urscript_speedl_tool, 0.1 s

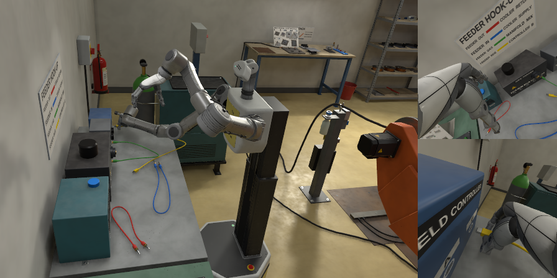R -529 1119 2084, -38 93 1, -18 -8 98, 2, tips 18 38 122, 20 63 123, 7 49 68, -11 47 60. L -212 613 1393, 0 100 0, 97 0 24, 104, tips 9 10 133, 25 -112 135, 6 -113 135, -11 -113 131. Base. Camera 2019, 5 48 87, 100 -9 0

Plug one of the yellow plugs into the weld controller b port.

speedl(in_tool([0.000, 0.000, 0.000, 0.00, 0.00, 0.00]), a=5) # right
rq_move(255) # right
set_thumb([-0.010, -0.050, 0.030]) # right
set_index([-0.010, 0.060, 0.040]) # right
set_middle([0.000, 0.000, 0.000]) # right
set_ring([0.000, 0.000, 0.000]) # right
speedl(in_tool([0.000, 0.000, 0.000, 0.00, 0.00, 0.00]), a=5) # left
rq_move(0) # left
set_thumb([0.000, 0.000, 0.000]) # left
set_index([0.000, 0.000, 0.000]) # left
set_middle([0.000, 0.000, 0.000]) # left
set_ring([0.000, 0.000, 0.000]) # left
set_base([0.000, 0.000, 0.00])
